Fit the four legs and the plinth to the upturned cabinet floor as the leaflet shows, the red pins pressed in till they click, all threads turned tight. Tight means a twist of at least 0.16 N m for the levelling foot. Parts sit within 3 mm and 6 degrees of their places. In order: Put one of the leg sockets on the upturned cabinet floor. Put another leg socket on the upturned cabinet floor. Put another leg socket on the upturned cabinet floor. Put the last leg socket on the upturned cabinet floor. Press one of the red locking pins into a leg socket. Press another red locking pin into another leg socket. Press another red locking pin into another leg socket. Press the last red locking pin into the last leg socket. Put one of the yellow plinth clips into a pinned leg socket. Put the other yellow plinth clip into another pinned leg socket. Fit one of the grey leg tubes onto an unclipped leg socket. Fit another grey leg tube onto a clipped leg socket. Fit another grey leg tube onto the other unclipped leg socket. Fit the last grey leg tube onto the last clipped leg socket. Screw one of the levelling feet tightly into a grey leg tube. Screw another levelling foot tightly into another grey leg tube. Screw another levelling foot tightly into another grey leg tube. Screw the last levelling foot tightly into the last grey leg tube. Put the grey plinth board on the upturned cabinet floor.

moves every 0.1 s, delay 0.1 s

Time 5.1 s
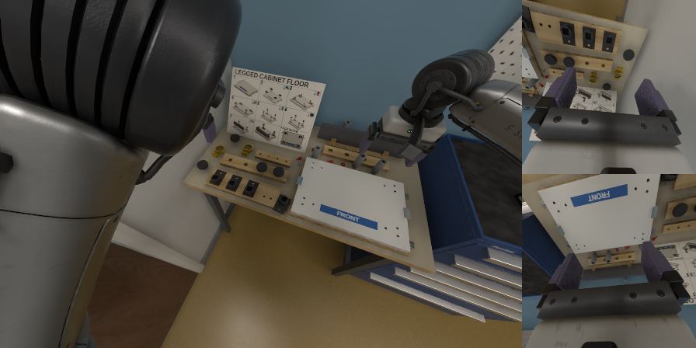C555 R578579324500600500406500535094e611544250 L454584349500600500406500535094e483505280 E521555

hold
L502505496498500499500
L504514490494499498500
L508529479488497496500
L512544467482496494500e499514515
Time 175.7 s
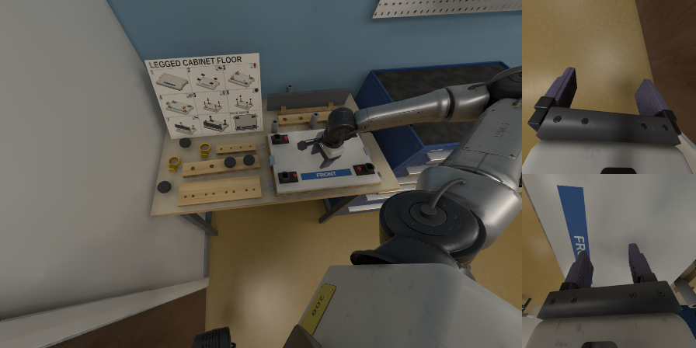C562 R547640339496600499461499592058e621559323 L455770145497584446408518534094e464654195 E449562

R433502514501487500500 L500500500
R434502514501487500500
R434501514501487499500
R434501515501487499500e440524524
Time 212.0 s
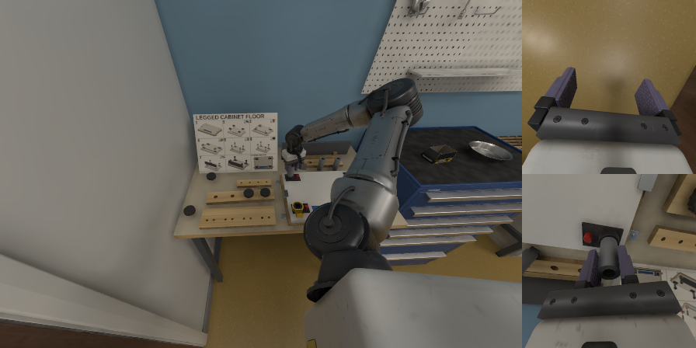C544 R537641403500600500408500461029e585546359 L513777136527584454404519477094e493661183 E415544

R500501500
hold
hold
hold
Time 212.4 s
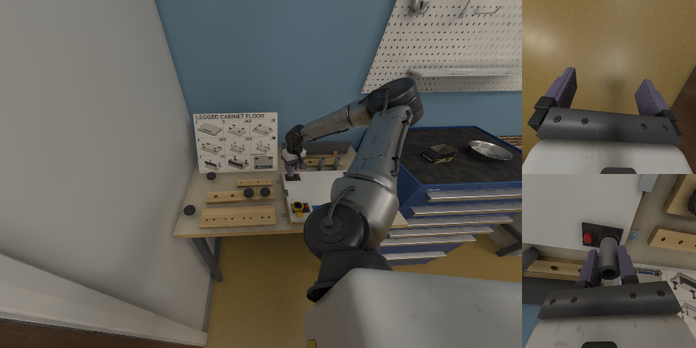C544 R537641403500600500408500461029e585546359 L513777136527584454404519477094e493661183 E415544

R500501500500500500518
hold
R500501501
hold
hold
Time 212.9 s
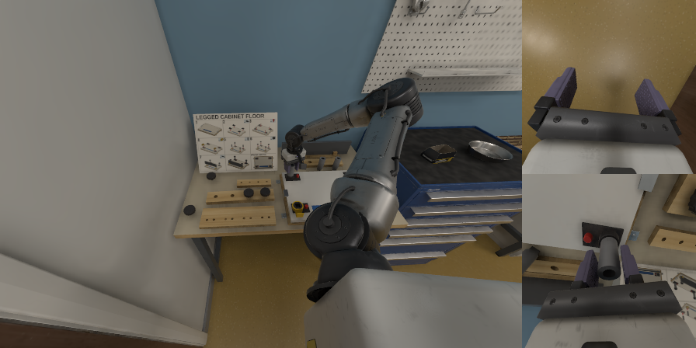C544 R537641403500600500408500461041e585546359 L513777136527584454404518477094e493661183 E415544

R500499500
hold
R500494500
R500487500
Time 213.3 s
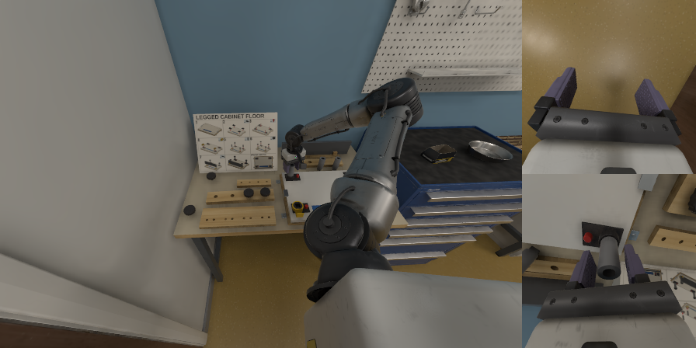C544 R537641403500600500408500461047e585546359 L513777136527584454404518477094e493661183 E415544

R502477506502501500500
R504469514504502501500
R510473531509504502500
R515484550514506504500
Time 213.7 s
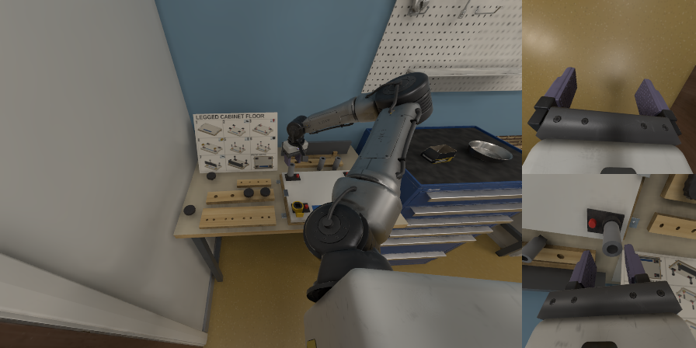C544 R539629410498600507407501464047e588542356 L513777136527584454404518477094e493661183 E415544

R518494562518508504500
R520498568520509504500e497517509
R521499570521509505500
R521499571521509505500
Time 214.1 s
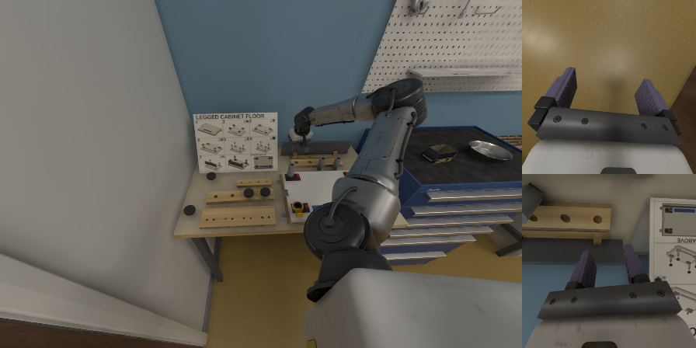C544 R547628438495594534403503476047e587548359 L513777136527584454404518477094e493661183 E415544

R521498570521509504500
R521498570521509504500
R520502565520509505500
R518507558518508504500
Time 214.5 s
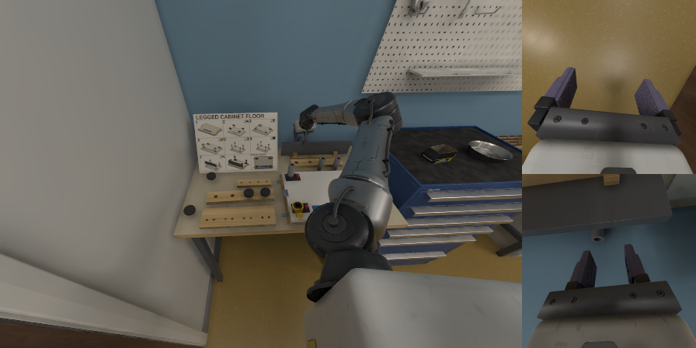C544 R556627467495580560401501490047e579559366 L513777136527584454404518477094e493661183 E415544

R512511541513505502500
R506514523508503501500
R502512510
hold
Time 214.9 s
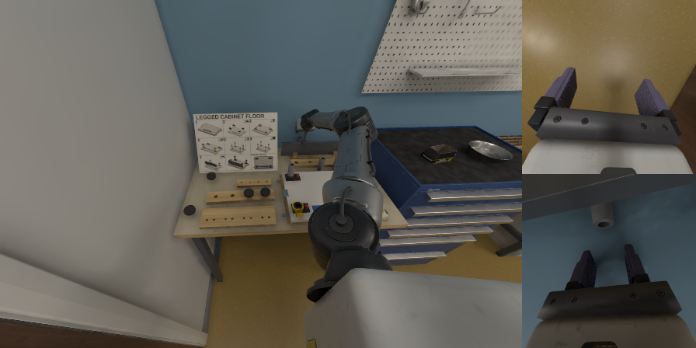C544 R560632478497571570400500495047e573568370 L513777136527584454404518477094e493661183 E415544

R500500500
hold
hold
hold
hold
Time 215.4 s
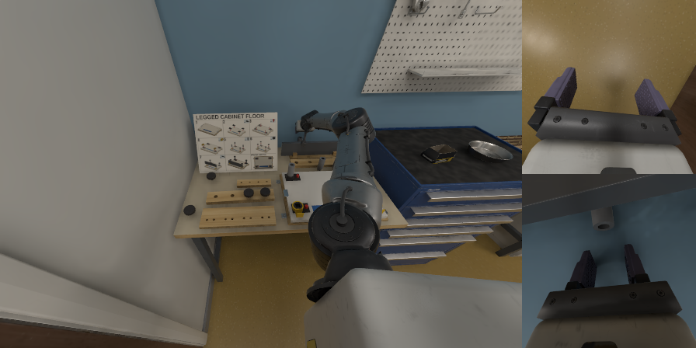C544 R560632478497571570400500495047e572569371 L513777136527584454404518477094e493661183 E415544

hold
R500502500
R500504499
R500508498
R500510497
R500512498
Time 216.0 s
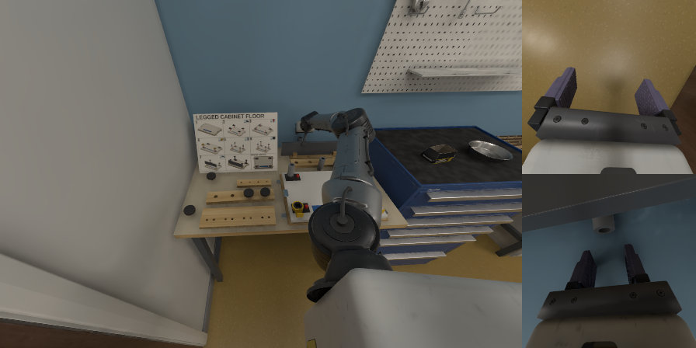C544 R560634478497571570400500495047e572570371 L513777136527584454404518477094e493661183 E415544

R500513499501500500500
R500515500
R500517500500500500500
R500518500
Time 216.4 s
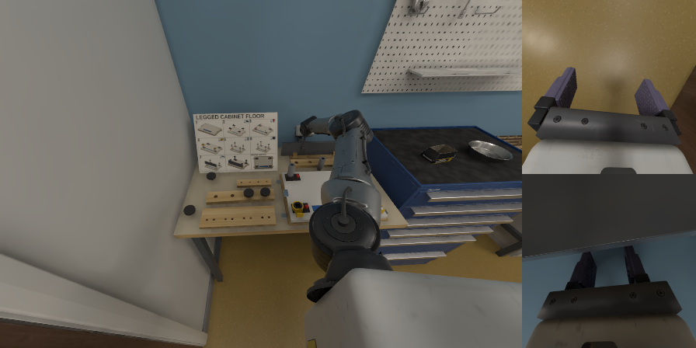C544 R560639477497571571400500495047e571572371 L513777136527584454404518477094e493661183 E415544

R500516500
R499512500
R500507500
R501503500
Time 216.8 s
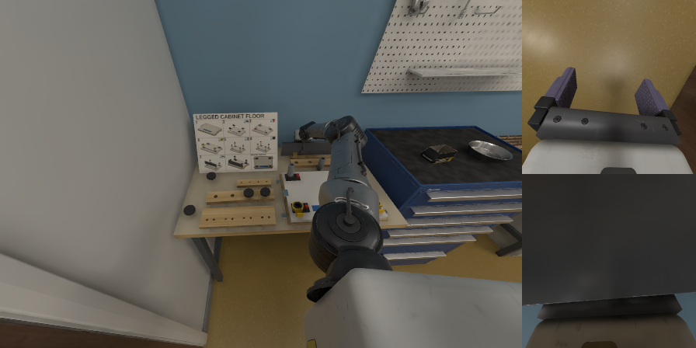C544 R560646478497571571400500495047e569577372 L513777136527584454404518477094e493661183 E415544

hold
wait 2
R499500500500500500460
R500500500500500500460
R500500500500500500460
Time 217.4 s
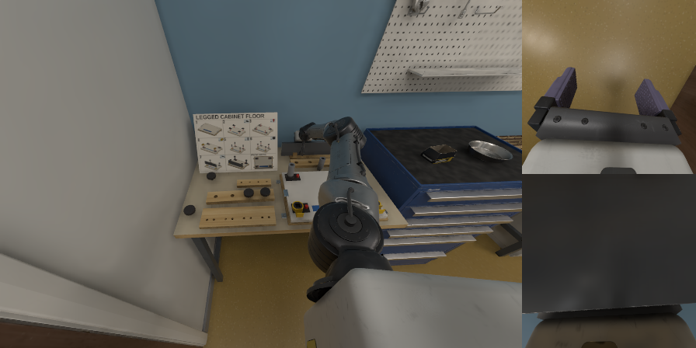C544 R560647478497571571400500495047e568577372 L513777136527584454404518477094e493661183 E415544

R500500500500500500460
R500500500500500500466
hold
R500499500
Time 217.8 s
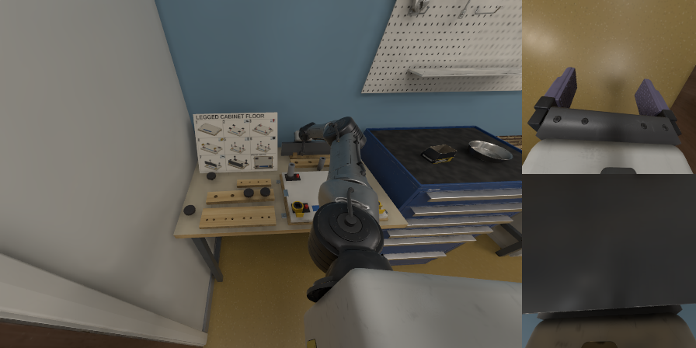C544 R560647478497571571400500495029e568577372 L513777136527584454404518477094e493661183 E415544

R500493500
R501484500
R502471500
R500458500
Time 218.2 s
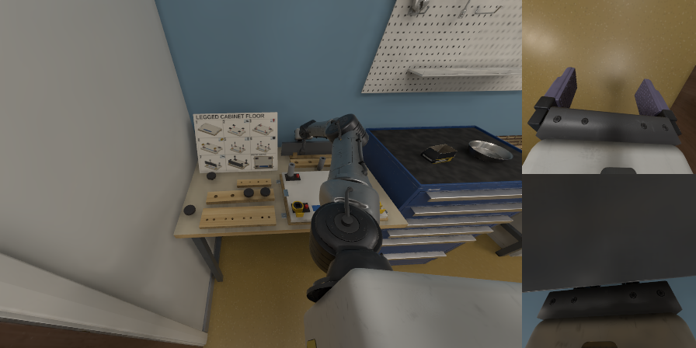C544 R560640477497571571400500496029e570572372 L513777136527584454404518477094e493661183 E415544

R498451498500499500500
R494451493500498501500e518470489
R485460480500495501500e520464485
R474472467500492500500e519460482
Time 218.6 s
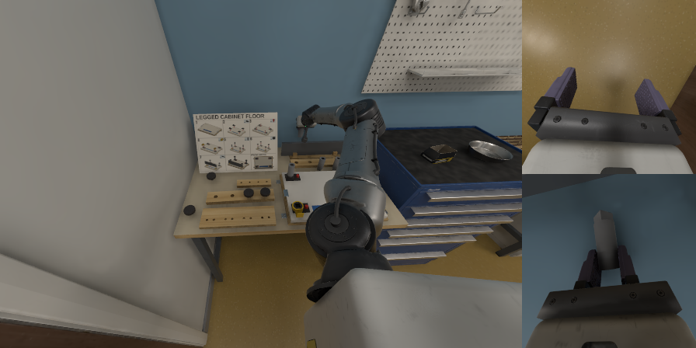C544 R558622475495571570400500494029e575562369 L513777136527584454404519477094e493661183 E415544

R465486455500488500500
R460496448500487501500
R458501444500486501500e516477482
R457502444499486500500e521492483
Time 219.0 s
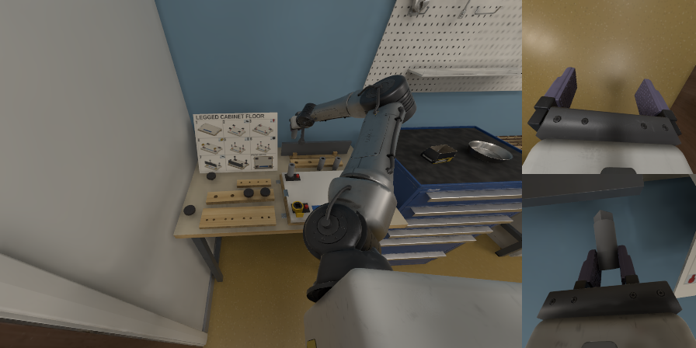C544 R543616456484570569403500477029e581545361 L513777136527584454404518477094e493661183 E415544

R458502444499486500500e522501485
R458502444499486501500
R458502444500486501500
R458502444500486501500
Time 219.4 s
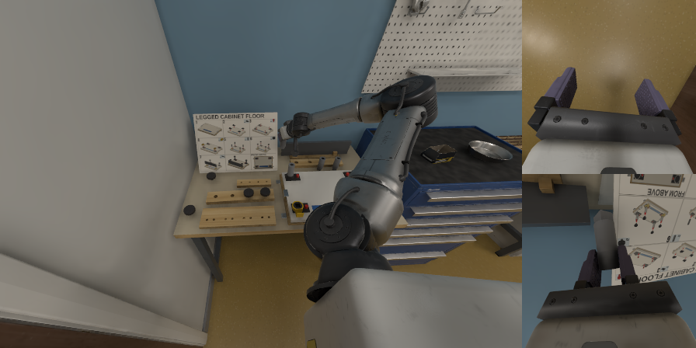C544 R523616430469570564410500456029e592544354 L513777136527584454404518477094e493661183 E415544

R458501444499486500500
R458502444499486500500e503510501
R458502444499486500500
R458501445499486501500
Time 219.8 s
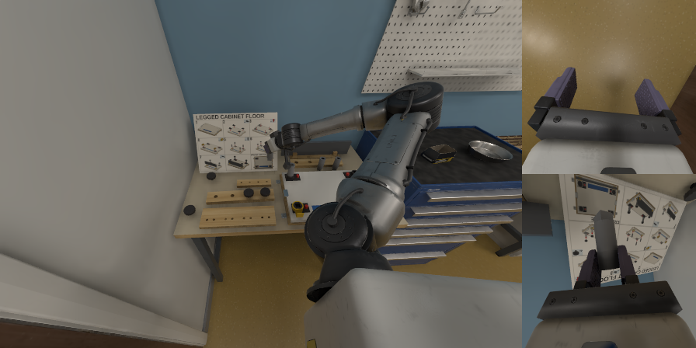C544 R508616409459571557419500441029e593546353 L513777136527584454404518477094e493661183 E415544

R462501449500487501500
R467502456500489500500
R477506469499493500500
R487509483499496500500
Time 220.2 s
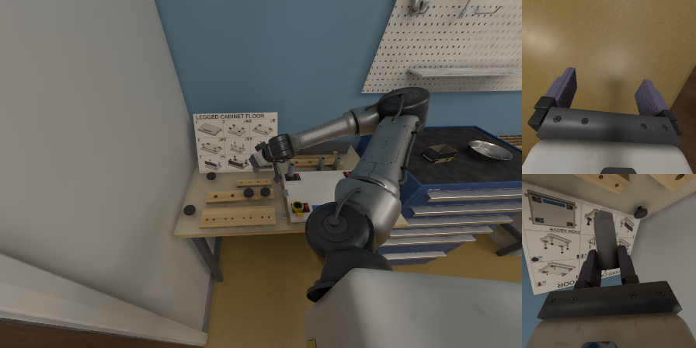C544 R493617389449571549430500428029e591550357 L513777136527584454404518477094e493661183 E415544

R495506493
R499502498500499500500
hold
hold
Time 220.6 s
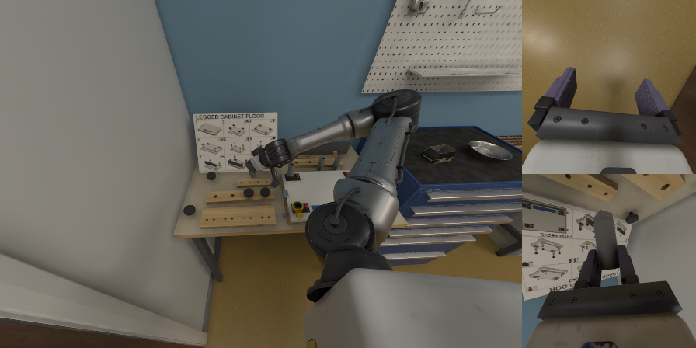C544 R491619386448571548432500426029e589552359 L513777136527584454404519477094e493661183 E415544

B499504495
B498515482
R501501499 B496530464
B493542448
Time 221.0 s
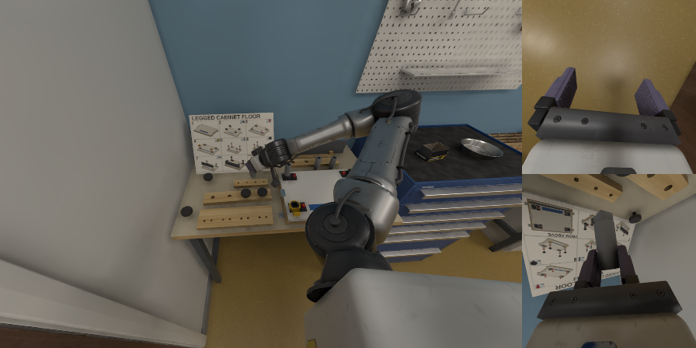C543 R493619386448571549431500427029e589552358 L512777136527585454404519479094e493661183 E415544

B491549439
B489549439
B488542448
B490529463
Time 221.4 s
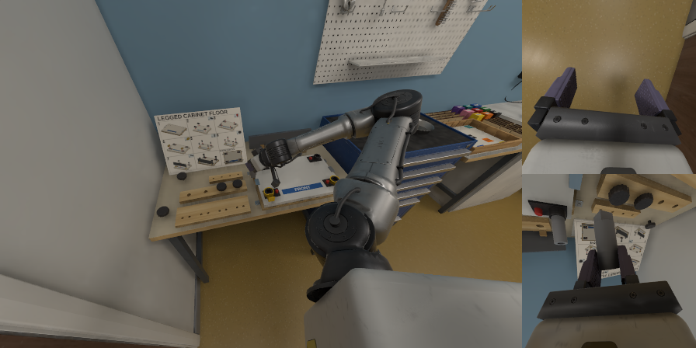C544 R496617379449571549430499428029e593550349 L511775128526584453404518480094e492659177 E415544

B494513482
hold
hold
hold
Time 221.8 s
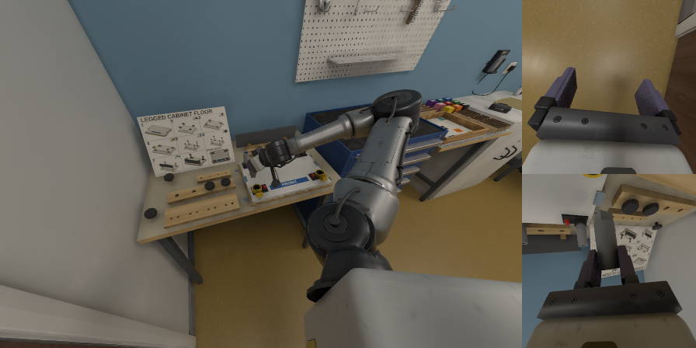C544 R490620385448571547433500426029e589553357 L514778134528584454404519477094e493662181 E415544

hold
hold
hold
hold
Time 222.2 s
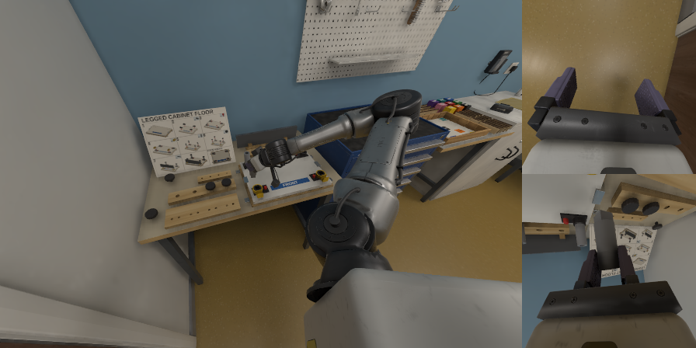C544 R490621383448571548432500426029e588554355 L513779132527584454404519477094e492663180 E415544

hold
hold
R501508499
R500515500
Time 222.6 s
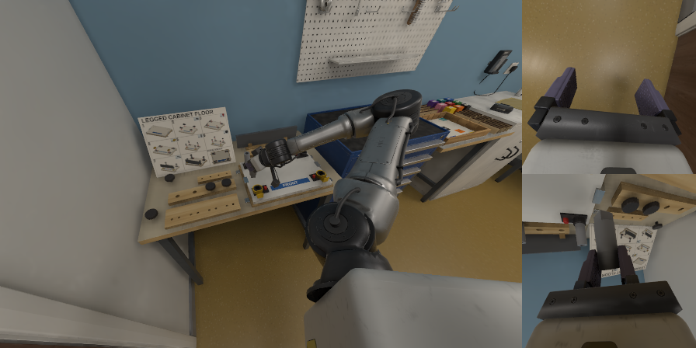C544 R490622383448571548432500426029e588555356 L513779132527584454404519477094e492663180 E415544

R500518500
R501517499
R501511499
hold
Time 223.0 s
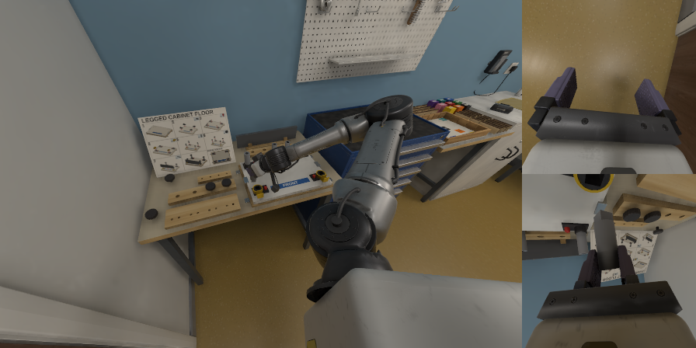C544 R490629383448571548432500426029e587558357 L513779132527584454404518477094e492663180 E415544

hold
hold
L501500500
R501500500
R502502498500498500500
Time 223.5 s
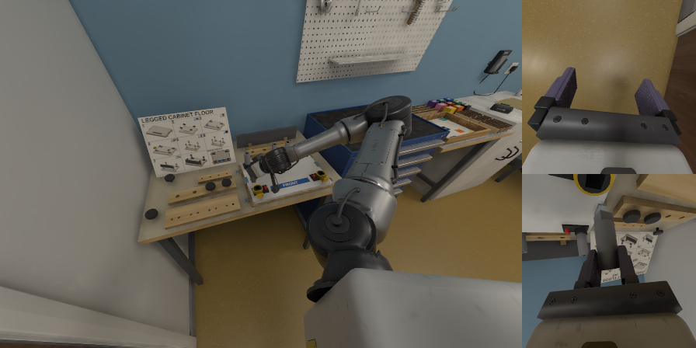C544 R490629383448571548432500426029e587559357 L513779132527584454404518477094e492663180 E415544

R504504496500495500500
R507507493500490499500
R510509491499487499500
R509510492499488499500e507496494
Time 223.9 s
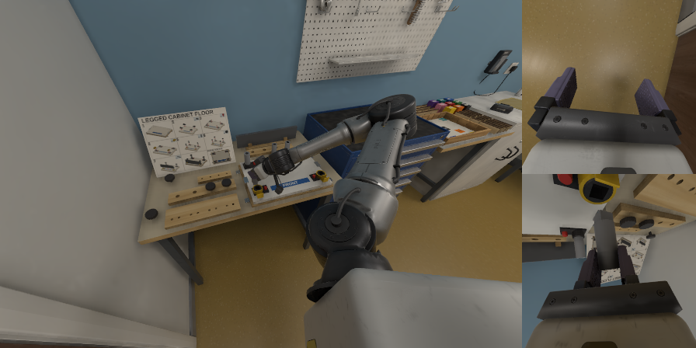C544 R492631381444571542440500420029e588557356 L513779132527584454404518477094e492663180 E415544

R506509495500492500500e507504496
R502507497500496500500e506508498
R501505499e504508499
Re501504500
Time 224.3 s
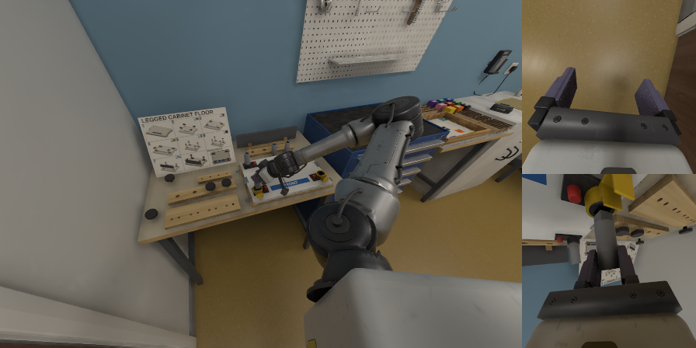C544 R495635379440572535449500414029e591558354 L513779132527584454404518477094e492663180 E415544

hold
R500500500
hold
hold
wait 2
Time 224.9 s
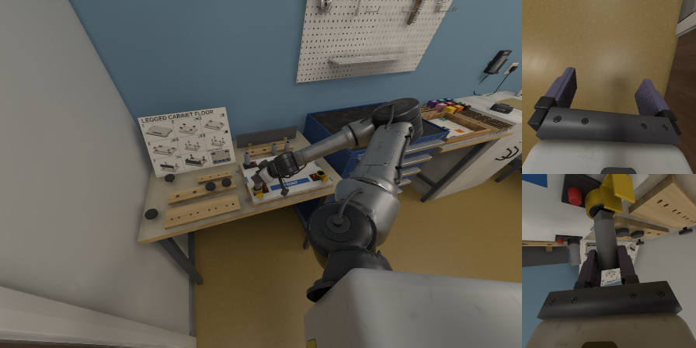C544 R495635379440572536449500414029e591559354 L513779132527584454404518477094e492663180 E415544

R499500500
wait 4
R500500501
R500501501499499500500
R500503501
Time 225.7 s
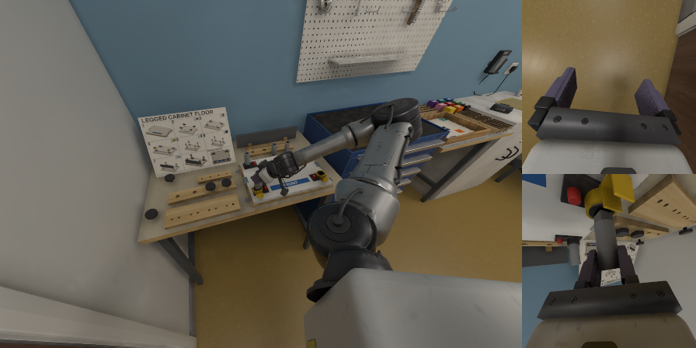C544 R494635379440572536449500414029e591559354 L513779132527584454404518477094e492663180 E415544

R500505500
R500506500e503511500
R500506500
R500507500
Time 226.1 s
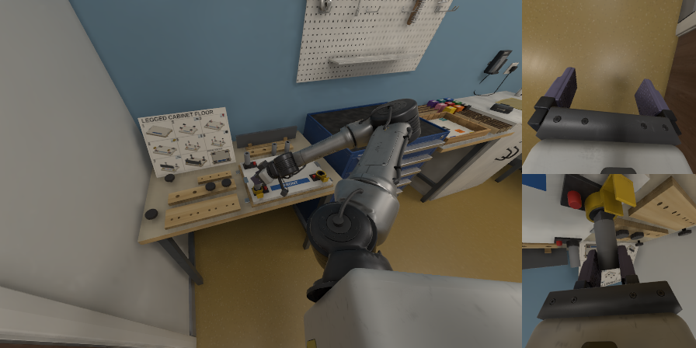C544 R494637379440572534450499414029e591561355 L513779132527584454404518477094e492663180 E415544

R500508500e501510501
R500508500
R500509500
R500509499
